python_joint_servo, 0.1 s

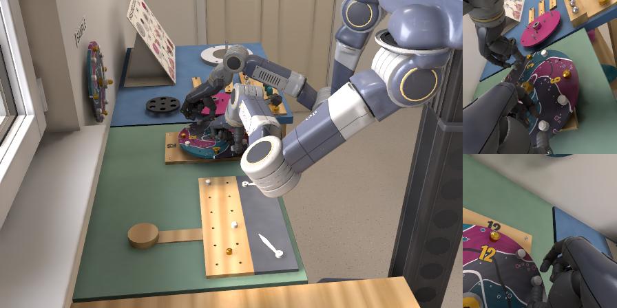R joints 26 17 -16 95 4 -74 1, 526 -291 33, 0 0 -100, 98 -17 0, 12, tips 18 28 106, 18 65 108, 7 45 68, -9 40 60, -21 39 54. L joints 9 55 -89 86 43 -53 20, 418 -135 32, 0 0 -100, -49 87 0, 11, tips 18 -28 106, 17 -65 107, 7 -44 67, -10 -41 60, -22 -40 54. Torso joints 596. Base. Camera 358 1080 760, 4 -85 -52, -100 -5 -1
right.servo_j([0.455, 0.298, -0.282, 1.660, 0.074, -1.297, 0.022])
right.gripper.move(0.012)
right.move_thumb(0.018, 0.028, 0.106)
right.move_index(0.018, 0.065, 0.108)
right.move_middle(0.007, 0.045, 0.068)
right.move_ring(-0.009, 0.040, 0.060)
right.move_little(-0.021, 0.039, 0.054)
left.servo_j([0.158, 0.967, -1.547, 1.498, 0.757, -0.929, 0.351])
left.gripper.move(0.011)
left.move_thumb(0.018, -0.028, 0.106)
left.move_index(0.017, -0.065, 0.107)
left.move_middle(0.007, -0.044, 0.067)
left.move_ring(-0.010, -0.041, 0.060)
left.move_little(-0.022, -0.040, 0.054)
torso.move(0.596)
base.move(0.000, 0.000, 0.000)

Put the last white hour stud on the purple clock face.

right.servo_j([0.436, 0.319, -0.295, 1.714, 0.095, -1.371, 0.010])
right.gripper.move(0.013)
right.move_index(0.017, 0.066, 0.108)
right.move_middle(0.007, 0.044, 0.073)
right.move_ring(-0.010, 0.040, 0.062)
right.move_little(-0.021, 0.039, 0.056)
left.servo_j([0.249, 0.973, -1.573, 1.599, 0.725, -0.980, 0.420])
left.gripper.move(0.012)
left.move_index(0.017, -0.066, 0.107)
left.move_middle(0.007, -0.044, 0.072)
left.move_ring(-0.010, -0.039, 0.063)
left.move_little(-0.022, -0.040, 0.056)
torso.move(0.595)
